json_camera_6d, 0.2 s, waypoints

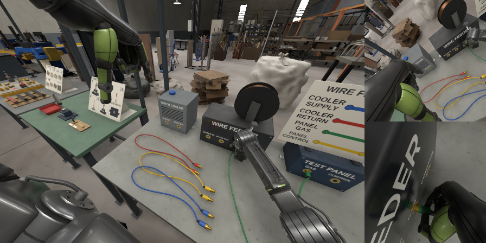R 296 162 703, -25 16 96, 72 69 7, 2, tips 17 35 105, 18 59 107, 6 45 63, -10 43 56, -22 42 51. L -104 -73 250, 0 80 61, -47 54 -70, 71, tips 15 12 123, 15 -105 124, 6 -44 75, -10 -40 67, -21 -39 61. Base. Camera 599, 0 -80 -61
{"right": {"position": [0.296, 0.162, 0.703], "rotation": [0.648, -0.706, 0.285, 0.721, 0.689, 0.068], "gripper": 0.002, "thumb": [0.017, 0.035, 0.105], "index": [0.018, 0.059, 0.107], "middle": [0.006, 0.045, 0.063], "ring": [-0.010, 0.043, 0.056], "little": [-0.022, 0.042, 0.051]}, "left": {"position": [-0.104, -0.073, 0.250], "rotation": [0.884, 0.280, -0.374, -0.467, 0.538, -0.702], "gripper": 0.071, "thumb": [0.015, 0.012, 0.123], "index": [0.015, -0.105, 0.124], "middle": [0.006, -0.044, 0.075], "ring": [-0.010, -0.040, 0.067], "little": [-0.021, -0.039, 0.061]}, "base": [0.000, 0.000, 0.000]}

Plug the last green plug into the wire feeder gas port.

{"right": {"position": [0.298, 0.159, 0.704], "rotation": [0.644, -0.710, 0.285, 0.724, 0.686, 0.073], "gripper": 0.002, "thumb": [0.016, 0.034, 0.105], "index": [0.018, 0.059, 0.107], "middle": [0.006, 0.044, 0.063], "ring": [-0.010, 0.043, 0.056], "little": [-0.021, 0.041, 0.051]}, "left": {"position": [-0.097, -0.064, 0.267], "rotation": [0.884, 0.258, -0.391, -0.468, 0.528, -0.709], "gripper": 0.054, "thumb": [0.015, -0.001, 0.124], "index": [0.015, -0.092, 0.125], "middle": [0.006, -0.043, 0.074], "ring": [-0.010, -0.040, 0.067], "little": [-0.021, -0.039, 0.059]}, "base": [0.000, 0.000, 0.000]}
